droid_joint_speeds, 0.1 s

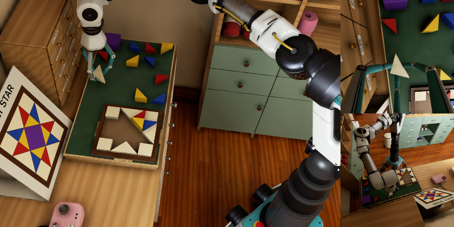R joints 52 95 -60 63 -82 81 48, 367 -752 85, 0 0 -100, -17 98 0, 33, tips 0 -23 199, 20 12 199, -20 11 199. Torso joints 308. Base. Camera 855 156 1165, -43 -44 -79, -77 63 6

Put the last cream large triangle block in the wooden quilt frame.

[-0.02, -0.04, 0.10, 0.36, -0.10, 0.03, -1.40, 0.90, 0.000, 0.000, 0.000, 0.000, 0.000, 0.000, 0.000, 0.000, 0.000, 0.000, 0.000, 0.000, 0.00]
